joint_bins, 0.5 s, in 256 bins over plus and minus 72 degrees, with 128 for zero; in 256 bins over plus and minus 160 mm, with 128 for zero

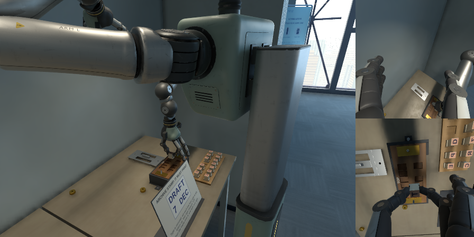R joints 82 11 -115 115 -69 -18 1, 327 -23 909, -1 -1 -100, -98 -20 1, 15, tips 0 -17 144, 23 80 144, 0 15 146, -23 80 144. L joints 100 68 -50 136 -66 4 -141, 491 137 1458, 67 -60 -43, -67 -74 -1, 126, tips 0 76 145, 23 -74 147, 0 -74 147, -23 -74 147. Torso joints 872. Base. Camera -237 598 1423, 59 -71 -37, -77 -63 -3

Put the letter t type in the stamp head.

125 118 130 111 129 133 121 1 128 128 128 128 128 128 128 128 128 128 128 128 128 128 128 128 128 128 128 255 128 128 128 128 128 128 128 128 128 128 128 128 128 128 128 128
